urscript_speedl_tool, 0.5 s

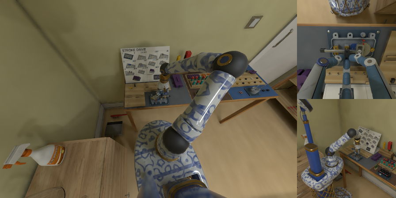R 108 666 485, 0 100 0, -91 0 41, 6, tips 0 -13 147, 12 9 146, -4 3 145. Base. Head -14 57. Camera 727, 0 84 54, 100 0 0

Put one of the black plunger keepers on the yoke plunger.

speedl(in_tool([0.000, -0.001, 0.007, 0.04, 0.04, -0.02]), a=5)
rq_move(255)
set_thumb([0.000, 0.000, 0.000])
set_index([0.002, 0.000, 0.000])
set_middle([0.000, 0.000, 0.000])
set_base([0.000, 0.000, 0.000])
set_head([0.00, 0.00])
